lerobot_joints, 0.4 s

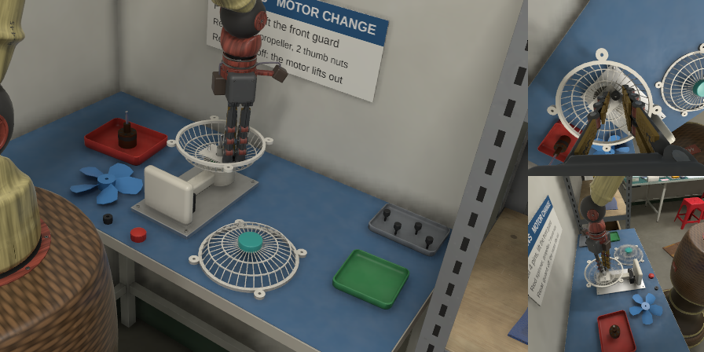R joints -9 21 32 91 0 36 -139, 585 91 896, -1 0 -100, -53 -85 1, 26. Torso joints 248. Base. Camera -215 -705 1565, 63 56 -54, 70 -71 9
{"j1.pos": -9.2, "j2.pos": 21.0, "j3.pos": 32.5, "j4.pos": 90.8, "j5.pos": 0.1, "j6.pos": 36.0, "j7.pos": -139.1, "grip.pos": 20, "t1.pos": 248.3, "forward.pos": 0.0, "left.pos": 0.0, "turn_left.pos": 0.0}

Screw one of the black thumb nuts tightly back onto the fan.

{"j1.pos": -9.0, "j2.pos": 20.9, "j3.pos": 32.5, "j4.pos": 90.9, "j5.pos": 0.7, "j6.pos": 35.8, "j7.pos": -139.9, "grip.pos": 0, "t1.pos": 248.3, "forward.pos": 0.1, "left.pos": 0.0, "turn_left.pos": 0.0}
